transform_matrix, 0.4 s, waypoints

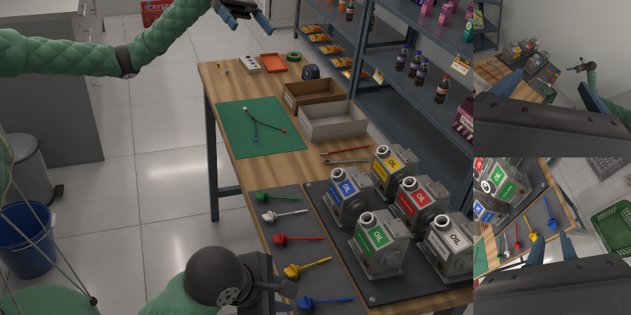R 727 -496 947, 64 20 -75, -19 -89 -40, 30. L 817 95 1218, 26 -92 -30, -88 -35 33, 110. Camera 537 -927 1630, 18 77 -62, 97 -23 0
right matrix: 0.748 -0.190 0.636 0.727 -0.399 -0.895 0.201 -0.496 0.530 -0.404 -0.745 0.947; gripper: 0.030
left matrix: 0.410 -0.876 0.255 0.817 -0.182 -0.353 -0.918 0.095 0.894 0.330 -0.304 1.218; gripper: 0.110

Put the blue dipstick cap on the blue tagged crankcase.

right matrix: 0.750 -0.193 0.633 0.734 -0.399 -0.895 0.200 -0.492 0.528 -0.402 -0.748 0.926
left matrix: 0.409 -0.876 0.256 0.817 -0.181 -0.352 -0.918 0.095 0.894 0.329 -0.303 1.218
